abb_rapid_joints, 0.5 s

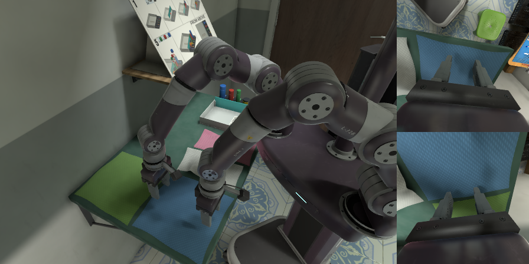R joints -1 40 11 92 0 37 52, 502 -181 57, 0 0 -100, 78 63 0, 50. L joints -34 29 21 99 0 32 -18, 386 -27 57, -1 0 -100, 78 62 0, 50. Torso joints 658. Base. Camera 565 320 704, -29 -71 -64, -92 39 -1
T_ROB_R: MoveAbsJ [-1.0,40.3,10.6,91.7,0.1,37.3,52.2], vmax, fine, tool0;
T_ROB_R: g_MoveTo 49.9;
T_ROB_L: MoveAbsJ [-33.6,29.1,21.3,98.5,0.2,31.6,-17.9], vmax, fine, tool0;
T_ROB_L: g_MoveTo 50.2;
Set_torso [658.1];
Set_base [0.0,0.0,0.0];

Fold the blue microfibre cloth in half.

T_ROB_R: MoveAbsJ [-1.9,44.4,11.8,89.3,0.1,34.3,52.5], vmax, fine, tool0;
T_ROB_L: MoveAbsJ [-33.3,32.8,22.9,96.7,-0.3,27.6,-17.2], vmax, fine, tool0;
Set_base [-0.1,0.0,0.0];
